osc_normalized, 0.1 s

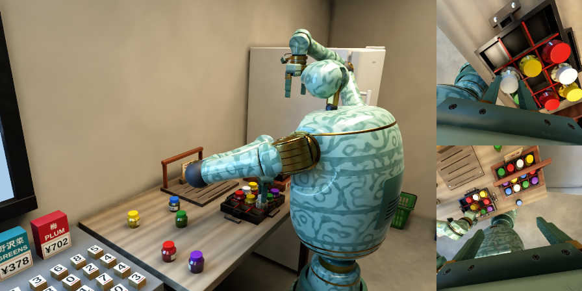R 332 -170 451, 0 0 -100, 0 -100 0, 110. L 288 87 74, 0 0 -100, 80 -60 0, 35. Base. Camera -373 994 642, 67 -67 -31, -70 -71 1

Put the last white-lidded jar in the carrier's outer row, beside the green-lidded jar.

[0.000, 0.000, 0.000, 0.000, 0.000, 0.000, -1.00, 0.002, 0.005, -0.026, 0.000, 0.000, 0.000, 0.55, 0.000, 0.000, 0.000]
